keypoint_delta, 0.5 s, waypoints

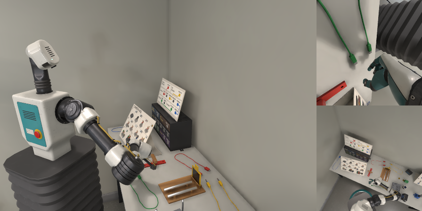R -164 766 1059, -4 59 81, -76 51 -41, 16, tips 15 25 124, 15 69 125, 6 44 74, -10 40 66, -21 39 60. Base. Camera 824, -1 33 94, 100 2 0

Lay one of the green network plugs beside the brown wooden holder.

R499497492495527483484521476t500499501i499500500m500500500l500500500 B500500500
